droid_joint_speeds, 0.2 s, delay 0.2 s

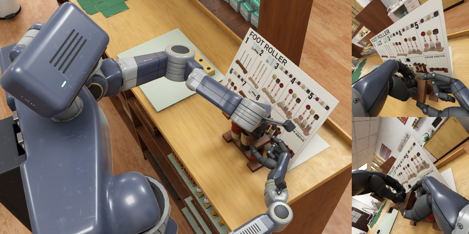R joints 39 17 -51 71 110 -52 -11, 512 0 996, -13 99 0, 99 13 0, 33, tips 15 13 124, 15 78 125, 6 45 63, -10 43 56, -22 42 51. L joints 5 70 -82 81 34 -110 109, 520 28 1021, 0 0 -100, -73 -68 0, 22, tips 14 -27 124, 24 -64 125, 6 -64 126, -10 -40 65, -21 -39 59. Torso joints 679. Base. Camera 90 -535 1972, 18 60 -78, 91 -40 -10

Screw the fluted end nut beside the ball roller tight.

[0.01, 0.00, 0.00, 0.01, -0.01, 0.00, 0.02, 0.81, 0.000, 0.000, 0.000, 0.000, 0.000, 0.000, 0.000, 0.000, 0.000, 0.000, 0.000, 0.000, 0.000, 0.000, 0.000, 0.69, 0.10, -0.35, 0.69, 0.03, 1.06, -1.28, 0.94, 0.000, 0.000, 0.000, 0.000, 0.006, -0.003, 0.000, 0.000, 0.000, 0.000, 0.000, -0.006, -0.001, 0.000, -0.005, -0.004, 0.000, 0.000, 0.00]
